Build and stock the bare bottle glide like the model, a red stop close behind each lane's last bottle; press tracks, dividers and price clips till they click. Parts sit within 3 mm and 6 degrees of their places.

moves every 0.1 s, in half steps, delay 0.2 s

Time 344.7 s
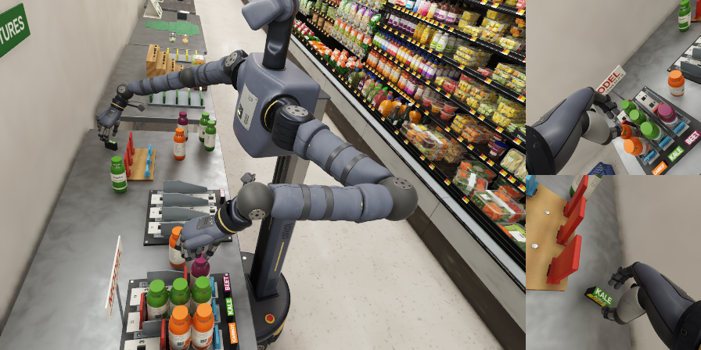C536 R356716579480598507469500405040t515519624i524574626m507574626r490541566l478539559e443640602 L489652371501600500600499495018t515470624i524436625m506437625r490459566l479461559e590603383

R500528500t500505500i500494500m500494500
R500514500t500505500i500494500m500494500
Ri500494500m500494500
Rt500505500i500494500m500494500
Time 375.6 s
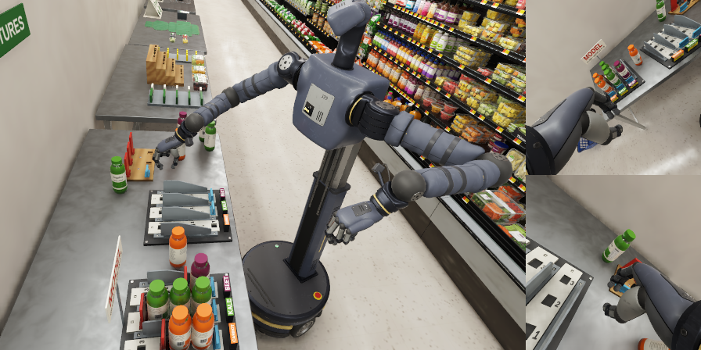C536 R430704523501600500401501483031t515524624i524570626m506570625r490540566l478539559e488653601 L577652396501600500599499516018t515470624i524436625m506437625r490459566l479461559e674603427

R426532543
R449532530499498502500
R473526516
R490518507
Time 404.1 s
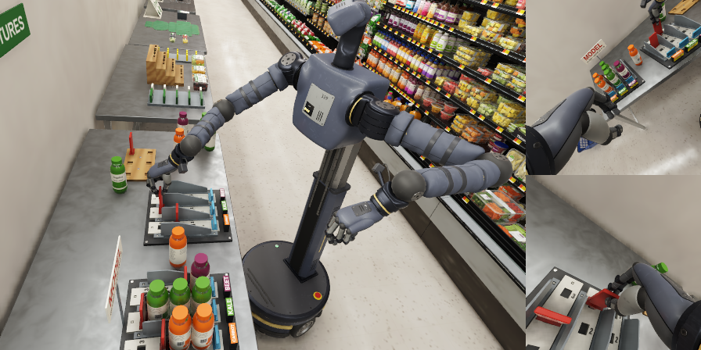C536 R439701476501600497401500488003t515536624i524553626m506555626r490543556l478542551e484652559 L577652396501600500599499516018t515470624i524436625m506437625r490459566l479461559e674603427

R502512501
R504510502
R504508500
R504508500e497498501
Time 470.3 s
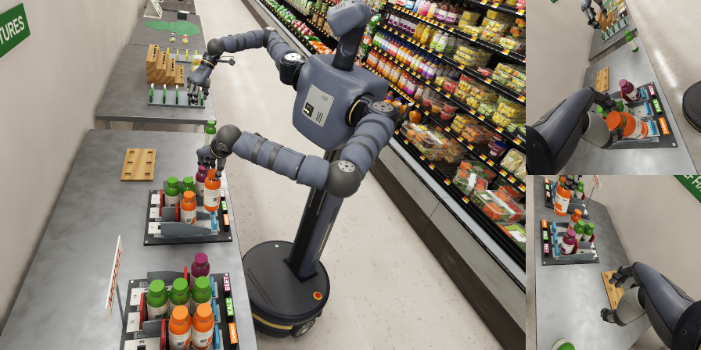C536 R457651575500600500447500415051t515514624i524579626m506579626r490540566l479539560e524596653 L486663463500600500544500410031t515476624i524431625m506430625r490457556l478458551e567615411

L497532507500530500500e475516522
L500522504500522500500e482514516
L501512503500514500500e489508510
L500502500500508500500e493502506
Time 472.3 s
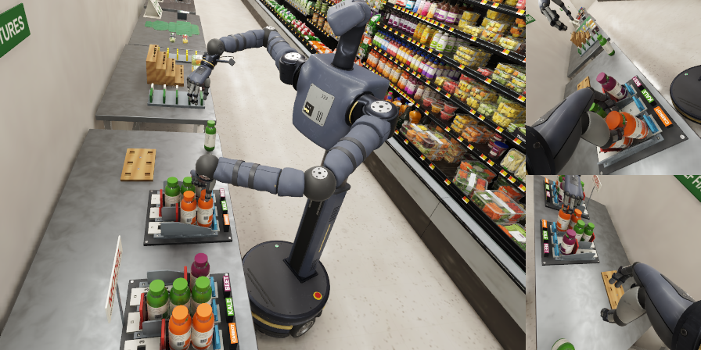C536 R457651575500600500447500415051t515514624i524579626m506579626r490540566l479539560e524596653 L482687465499600501521501402031t515476624i524431625m506430625r490457556l478458551e559628420

hold
hold
Lt503471490i497515496
hold
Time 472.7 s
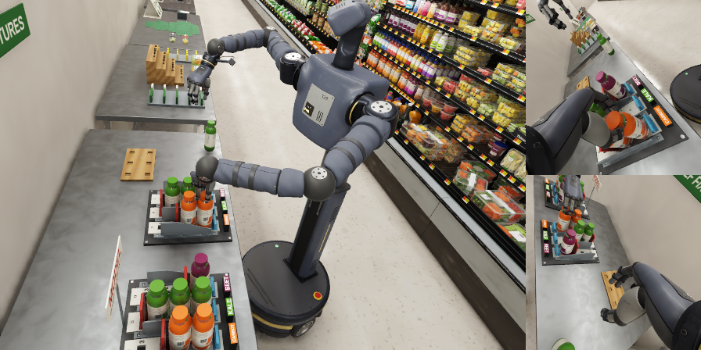C536 R458651575500600500447500415051t515514624i524579626m506579626r490540566l479539560e524596653 L482688465499600501521501402031t515476624i524430625m506430625r490457556l478458551e559628420

Rt500497500i500504500m500504500 L501502498t502478494i498511498m500511497
Rt500496500i500505500m500505500 Lt501492498i500504499m500504499
Rt500496500 Lt500501500i501500500m500499500
Lt500502500i501498500m500498500
Lt500503500i500497500m500497500
L500500500t500503500i500496500m500496500
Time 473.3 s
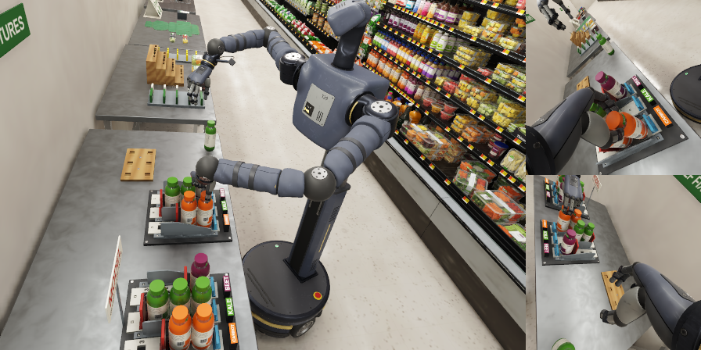C536 R458651575500600500447500415059t515510624i524584626m507584626r490540566l479539560e524596653 L482688465499600501521501402034t515478624i524429625m506428625r490457556l478458551e559628420

L500500500t500509500i500492500m500492500r500500503l500500503
Lt500507500i500494500m500495500r500501504l500501503
R501502503 L500494500t500504500r500502507l501502506
R507514514 L500474500i499499500r500501504l500501503
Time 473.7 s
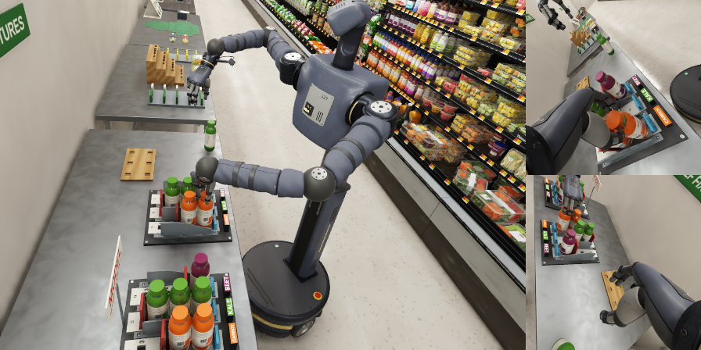C536 R457651575500600500447500415060t515510624i524584626m507584626r490540566l479539560e524596653 L482688464499600501521501402047t515484624i524423625m507422625r490458558l478459552e559628420

R513530530 L505452498500496500500r500499503l500500503
R519548546 L530452483500484500500r500500502l500500502
R521562556 L557464466500470500500r500500502e575476440
R524568559502500501500e538500508 L579470452502464501500e601474431
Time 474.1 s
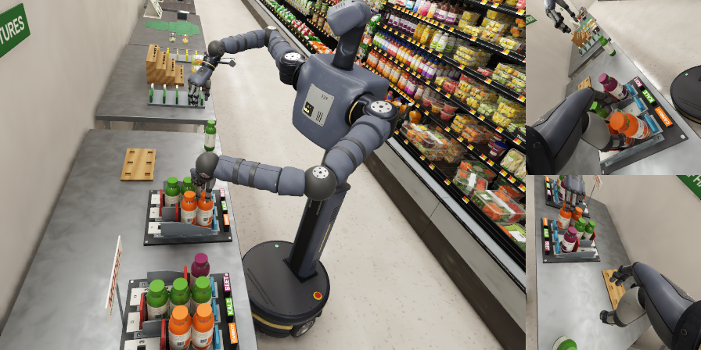C536 R459655580500600500447500415060t515510624i524584626m507584626r490540566l479539560e529594654 L483681464499600501524501403050t515486624i524421625m507421625r490458563l478460557e563625416

R523570561502498501500 L590472446502464501500r500501501l501500501
R521570562 L591474444500466500500r500501501
R520568564500496500500 L588474445501468498500
R520562557 L588476445501468498500r500500501l500501501
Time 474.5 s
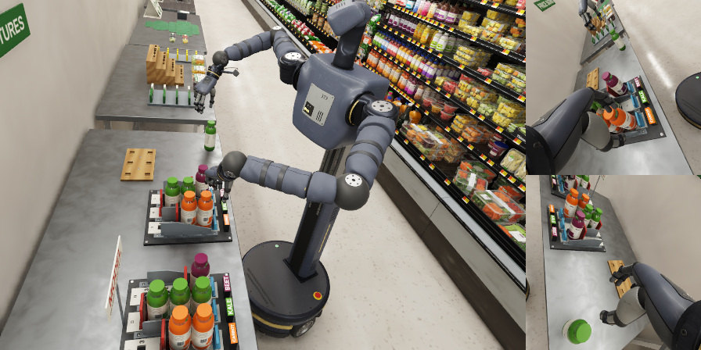C536 R464670593500600500448500415060t515510624i524584626m507584626r490540566l479539560e536595656 L499675454498600501548502412050t515486624i523421625m507421625r490459565l479460559e586619403

R520552548500496500500 L589478443501466498500r500500501
R517538532 L588478441501464498500e621468489
R508526517502498501500 L587480438501464498500e619466499
R503514508 L582482438501464498500
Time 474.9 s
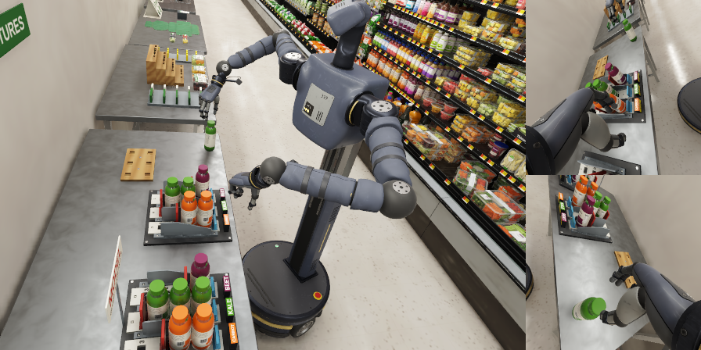C536 R468682604500600500450500413060t515510624i524584626m507584626r490540566l479539560e541598656 L518670442498600501568502427050t515486624i523421625m507421625r490460566l479461560e612614398

R501506503 L578484439499462497500
R500502500 L575484440498462499500
L575482440500464500500
R500500500 L575478440501464498500
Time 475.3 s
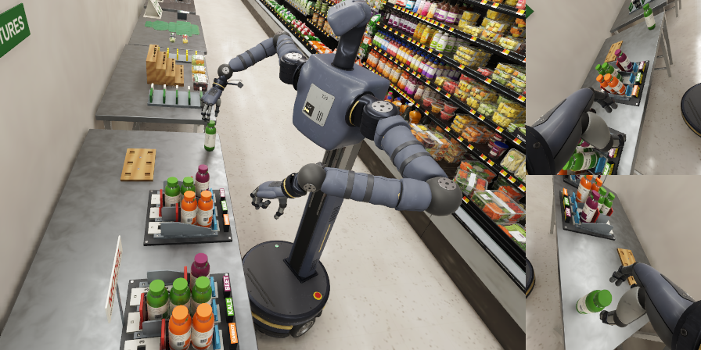C536 R468685605500600501451500413060t515510624i524584626m507584626r490540566l479539560e541598656 L536666428499600500586501449050t515486624i523421625m507421625r490460566l479461560e636608402

L578472439501462498500
L579466437501464498500
L576460438500464500500
L574454439500466500500
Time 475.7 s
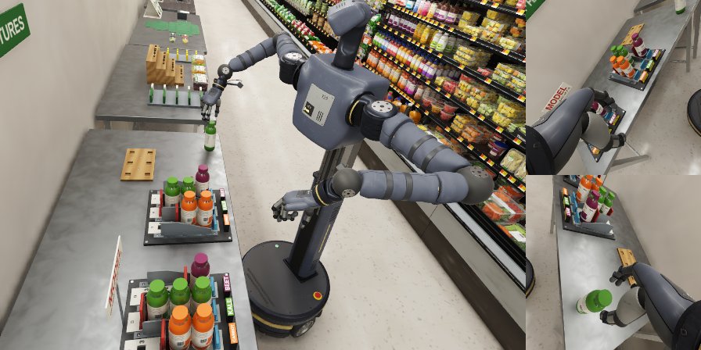C536 R468685605500600501451500413060t515510624i524584626m507584626r490540566l479539560e540598656 L552661415499600500597501474050t515486624i523421625m507421625r490460566l479461560e656602412

L575452441501466498500e563488555
L569460443499468497500e552496550
L560476450499470497500
L542498466501478498500
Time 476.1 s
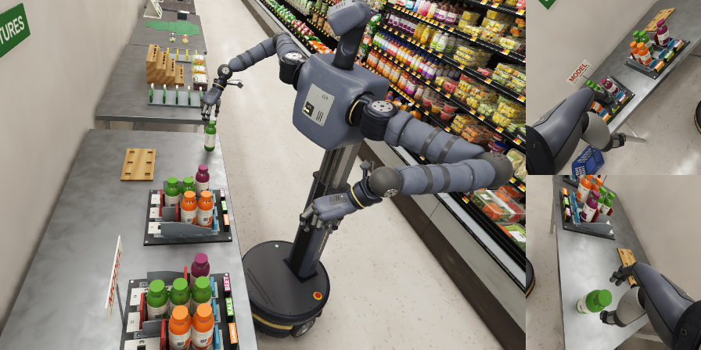C536 R468685605500600501451500413060t515510624i524584626m507584626r490540566l479539560e540598656 L568651403499600500600501499050t515486624i523421625m507421625r490460566l479461560e670599423

L522512481500486500500
L508514493500492500500
hold
hold
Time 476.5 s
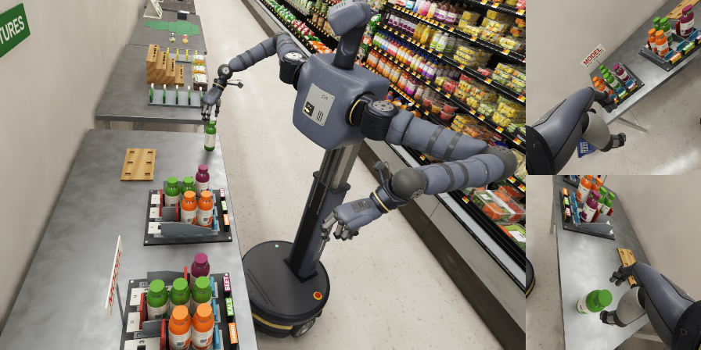C536 R468685605500600501451500413060t515510624i524584626m507584626r490540566l479539560e540598656 L576651396499600500599501514050t515486624i523421625m507421625r490460566l479461560e674597428

hold
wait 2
L497500501
hold
hold
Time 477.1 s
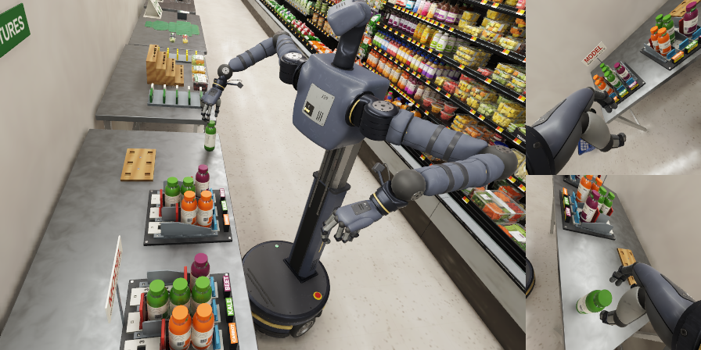C536 R468685605500600501451500413060t515510624i524584626m507584626r490540566l479539560e540598656 L576651396499600500599501515050t515486624i523421625m507421625r490460566l479461560e674597427

hold
R502520501t500509500i500493500m500491500
R502540501498500499500t500513500i500489500m500488500
R500542500t500512500i500489500m500487500
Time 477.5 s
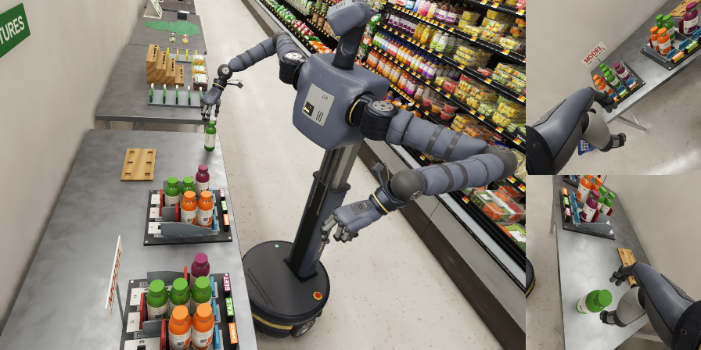C536 R469687605500600501451500413057t515511625i524583626m506583626r490540566l479539560e540599656 L576651396499600500599501515050t515486624i523421625m507421625r490460566l479461560e674597427

R497530501t500511500i500487500m500488500
R500516500t500505500i500492500m500494500
Rt500500499i500498499m500499499
Rt501513497i499494498m500495498r500500499l500500498
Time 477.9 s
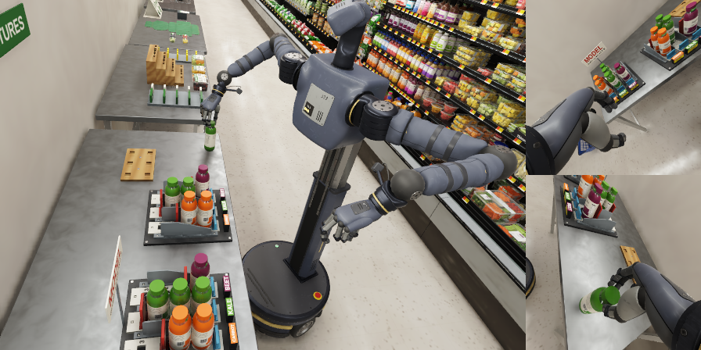C536 R468693605500600499451500413034t515521625i524570626m507569626r490540566l479539560e537601656 L576651396499600500599501515050t515486624i523421625m507421625r490460566l479461560e674597427

Rt503525493i498489497m499489496r500500497
Rt504532489i498484495m499485494l501500497
Rt504531490r500500497
Rt504531490i498483495m500484494r500500497l501500497
